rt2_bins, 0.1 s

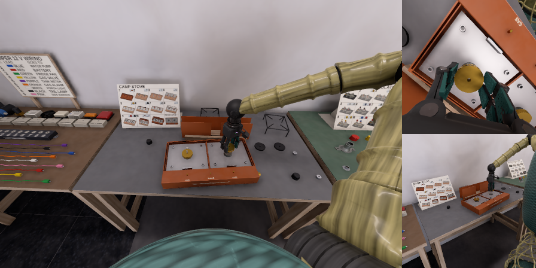R 593 -336 114, 0 0 -100, -21 98 0, 56. Base. Head -18 43. Camera 129 -26 694, 70 -23 -68, -31 -95 0

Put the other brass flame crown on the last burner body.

0 128 128 126 128 128 128 150 128 128 128 128 128
